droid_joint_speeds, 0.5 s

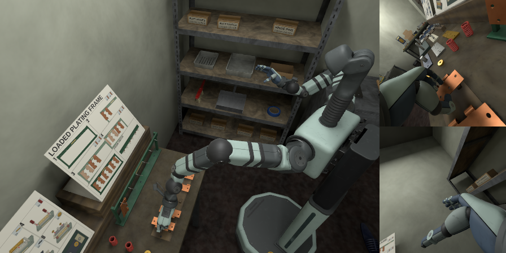R joints 119 69 23 132 -64 12 -35, 480 -175 335, 38 91 17, 83 -41 37, 81, tips 13 -10 103, 18 89 104, 3 90 105, -11 90 102. L joints 129 49 -16 82 47 -7 53, 322 671 35, 7 5 -100, 50 -86 -1, 16, tips 14 -19 91, 14 -59 92, 5 -37 57, -9 -35 50. Torso joints 720. Base. Camera -70 869 1103, 50 -47 -73, -68 -73 -1

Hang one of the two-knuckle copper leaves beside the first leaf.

[-0.01, -0.01, 0.01, -0.01, 0.00, 0.01, 0.01, 0.00, 0.000, 0.000, 0.000, 0.000, 0.000, 0.000, 0.000, 0.000, 0.000, 0.000, 0.000, 0.000, 0.23, -0.02, 0.08, 0.68, 0.21, 1.43, 1.37, 0.98, 0.000, 0.000, 0.000, 0.000, 0.000, 0.000, 0.000, 0.000, 0.000, 0.000, 0.000, 0.000, 0.000, 0.000, 0.000, 0.000]
